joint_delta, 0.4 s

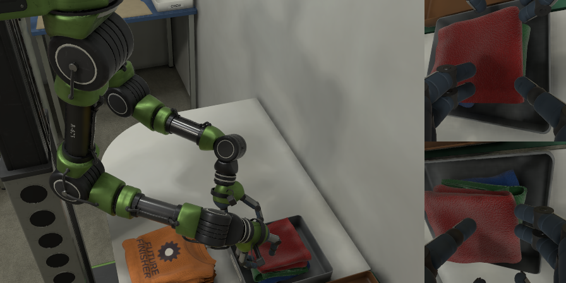R joints 35 -22 108 49 -44 122, 413 -344 120, 33 5 -94, -94 0 -33, 39, tips 0 -29 146, 12 28 147, -12 27 147. L joints -47 13 74 32 -81 24, 414 -246 123, 36 -57 -74, -90 0 -43, 40, tips 0 29 146, 12 -28 147, -12 -28 147. Torso joints 768. Base. Camera 62 -1002 1152, 23 72 -65, 95 -30 0

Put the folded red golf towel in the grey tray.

R465526560350415664501t500500500i500500500m500500500 L523523520547412532501t500499500i500500500m500500500 B500500500
